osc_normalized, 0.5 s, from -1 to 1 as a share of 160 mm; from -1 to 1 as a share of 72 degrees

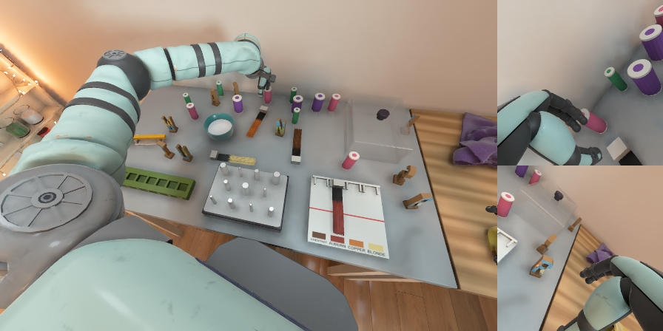R 391 -316 957, 0 0 -100, 100 0 0, 81, tips 13 -10 103, 18 89 104, 3 90 105. L 653 283 900, 0 0 -100, -100 -6 0, 33, tips 12 -16 104, 18 -62 106, 3 -61 105. Base. Head 28 52. Camera 128 35 1343, 43 29 -86, 47 -88 -7

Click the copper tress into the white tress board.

[0.000, 0.000, 0.000, 0.000, 0.000, 0.000, -1.00, 0.000, 0.000, 0.000, 0.000, 0.000, 0.000, 0.000, 0.000, 0.000, 0.000, 0.000, -0.093, 0.000, 0.000, 0.000, 0.18, 0.000, 0.000, 0.000, 0.000, 0.000, 0.000, 0.000, 0.000, 0.000, 0.000, 0.000, 0.000, 0.000, 0.000]
